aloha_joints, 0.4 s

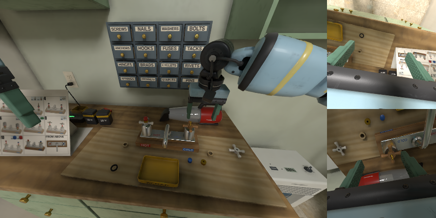R joints 134 22 -91 84 -76 96 -117, 534 -87 212, 9 0 -100, 0 100 0, 80. L joints 23 122 36 116 135 -102 42, 320 345 323, 0 0 -100, 0 100 0, 110. Torso joints 432. Base. Head 7 32. Camera 189 11 453, 84 11 -54, 12 -99 0
[0.395, 2.131, 0.630, 2.016, 2.348, -1.779, 0.725, 1.00, 2.338, 0.377, -1.584, 1.472, -1.333, 1.678, -2.037, 0.73, 0.432, 0.000, 0.000, 0.000, 0.125, 0.567]

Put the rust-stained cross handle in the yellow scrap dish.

[0.397, 2.130, 0.631, 2.017, 2.349, -1.779, 0.726, 1.00, 2.258, 0.282, -1.626, 1.351, -1.444, 1.581, -2.069, 0.73, 0.432, 0.000, 0.000, 0.000, 0.126, 0.566]
